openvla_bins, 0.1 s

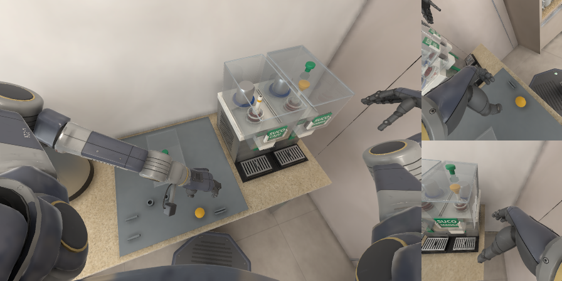R 546 -92 609, -50 46 74, 2 -84 54, 96, tips 15 -12 123, 21 106 124, 4 106 125, -13 107 122, -28 104 102. L -28 186 634, -2 58 82, -99 10 -9, 60, tips 15 -10 124, 24 -84 126, 7 -85 125, -10 -40 66, -21 -39 59. Base. Head 6 57. Camera 819, 0 -54 -84

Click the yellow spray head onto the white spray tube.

128 128 128 128 128 128 255 128 128 128 128 128 128 128 128 128 128 128 128 128 128 128 126 137 135 127 132 136 159 128 128 128 128 128 128 128 128 128 128 128 128 128 128 128 128 128 128 128 128
